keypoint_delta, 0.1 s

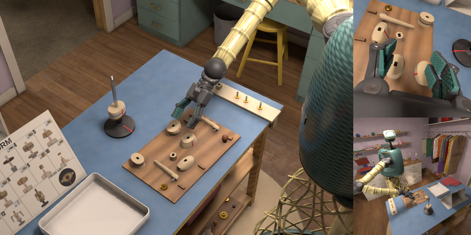R 5 1283 1226, -53 67 -52, -71 -1 71, 68. Base. Camera 1400, -1 72 69, 100 2 0

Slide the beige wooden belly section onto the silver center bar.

R511503478496500502498500504 B500500500
